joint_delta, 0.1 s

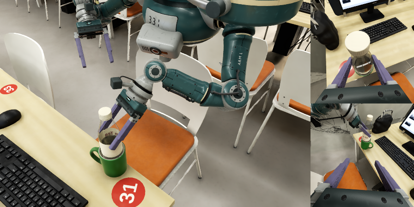R joints 6 51 10 141 -94 81 -12, 295 -137 983, 40 65 -65, 86 -51 1, 80. L joints 43 27 -49 111 -156 81 41, 459 78 903, 68 -19 -71, -27 -96 0, 59. Torso joints 517. Camera 721 473 1442, -57 -48 -67, -64 77 -1

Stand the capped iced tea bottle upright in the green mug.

R500500499499499500500500 L473501488479475460502494
